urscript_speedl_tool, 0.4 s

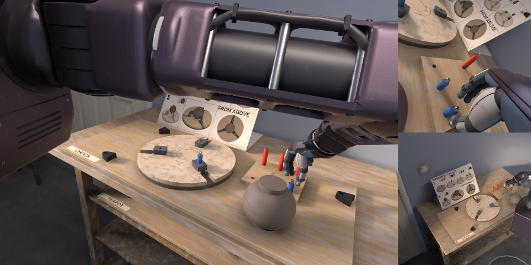R 252 326 507, 0 100 1, -13 -1 99, 28, tips 13 18 105, 20 58 105, 5 60 105, -8 34 55, -18 33 50. Base. Camera 1239, 2 40 92, 100 -5 0

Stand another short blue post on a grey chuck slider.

speedl(in_tool([-0.001, 0.001, 0.053, 0.01, 0.00, 0.00]), a=5)
rq_move(209)
set_thumb([0.000, 0.016, 0.000])
set_index([0.000, -0.015, 0.001])
set_middle([0.000, -0.017, 0.000])
set_ring([0.000, 0.000, 0.000])
set_little([0.000, 0.000, 0.000])
set_base([0.000, 0.000, 0.000])
